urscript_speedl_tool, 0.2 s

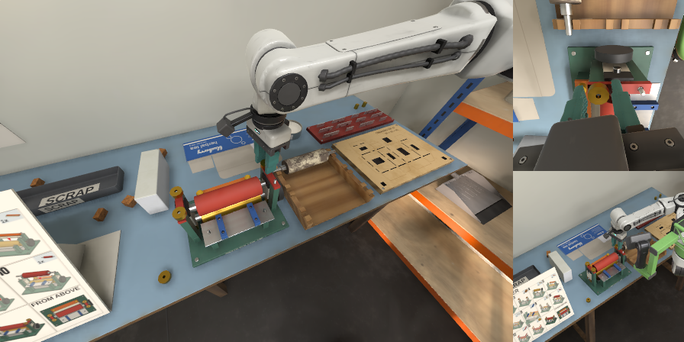R 23 318 296, 0 100 0, 55 0 -84, 34. Base. Head -25 50. Camera 478, 0 76 64, 100 0 0

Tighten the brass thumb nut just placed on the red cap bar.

speedl(in_tool([0.000, 0.000, 0.000, 0.00, 0.00, 0.00]), a=5)
rq_move(163)
set_base([0.000, 0.000, 0.00])
set_head([0.00, 0.00])
